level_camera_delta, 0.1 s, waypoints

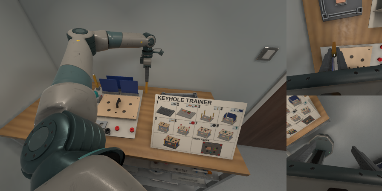R 462 213 22, 0 100 0, 68 0 -74, 128. L 25 441 684, -1 100 -1, -3 -1 -100, 15. Base. Head 47 41. Camera 628, 0 66 75, 100 0 0

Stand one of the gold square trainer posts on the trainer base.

R500500499500500500500 L576505509501498499485 B500500500 E499499
